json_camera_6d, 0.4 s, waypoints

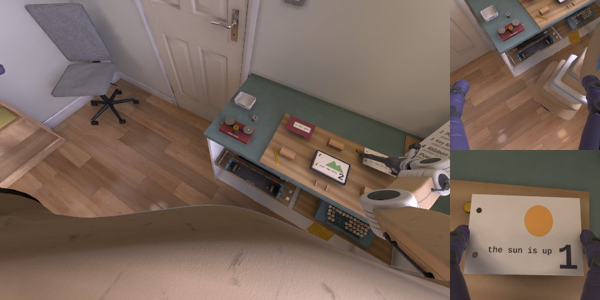R 671 52 683, 26 -4 96, 88 42 -22, 125, tips 0 -70 146, 0 72 147. L -300 -60 194, 56 7 83, 48 79 -39, 126, tips 0 75 146, 0 -74 147. Base. Head 8 62. Camera 668, 0 -47 -89
{"right": {"position": [0.671, 0.052, 0.683], "rotation": [0.400, -0.905, -0.147, 0.878, 0.424, -0.222], "gripper": 0.125, "thumb": [0.000, -0.070, 0.146], "index": [0.000, 0.072, 0.147]}, "left": {"position": [-0.300, -0.060, 0.194], "rotation": [0.675, -0.615, -0.406, 0.481, 0.785, -0.390], "gripper": 0.126, "thumb": [0.000, 0.075, 0.146], "index": [0.000, -0.074, 0.147]}, "base": [0.000, 0.000, 0.000], "head": [0.147, 1.085]}

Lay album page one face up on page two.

{"right": {"position": [0.628, 0.035, 0.640], "rotation": [0.406, -0.902, -0.148, 0.874, 0.430, -0.226], "gripper": 0.110, "thumb": [0.000, -0.058, 0.149], "index": [0.000, 0.055, 0.152]}, "left": {"position": [-0.299, -0.060, 0.194], "rotation": [0.675, -0.616, -0.407, 0.481, 0.785, -0.390], "gripper": 0.126, "thumb": [0.000, 0.075, 0.146], "index": [0.000, -0.074, 0.147]}, "base": [0.000, 0.000, 0.000], "head": [0.148, 1.085]}
